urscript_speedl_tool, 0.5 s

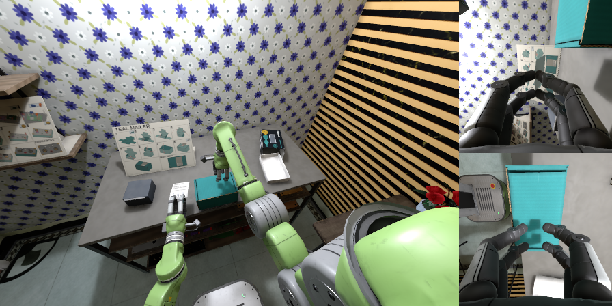R -44 590 448, -10 99 -3, -27 0 96, 24, tips 18 -20 147, 18 20 147, -18 19 147, -18 -20 147. L -216 599 331, -16 7 98, 1 100 -7, 0, tips 19 6 146, 18 -6 146, -18 -6 146, -18 6 146. Base. Camera 1564, 0 70 71, 100 0 0

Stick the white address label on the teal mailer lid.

speedl(in_tool([-0.003, 0.000, 0.000, 0.00, 0.01, 0.00]), a=5) # right
rq_move(206) # right
set_thumb([0.000, 0.000, 0.000]) # right
set_index([0.000, 0.000, 0.000]) # right
set_middle([0.000, 0.000, 0.000]) # right
set_ring([0.000, 0.000, 0.000]) # right
speedl(in_tool([0.003, 0.000, 0.000, 0.00, 0.00, 0.00]), a=5) # left
rq_move(255) # left
set_thumb([0.000, 0.000, 0.000]) # left
set_index([0.000, 0.000, 0.000]) # left
set_middle([0.000, 0.000, 0.000]) # left
set_ring([0.000, 0.000, 0.000]) # left
set_base([-0.029, -0.227, -0.002])
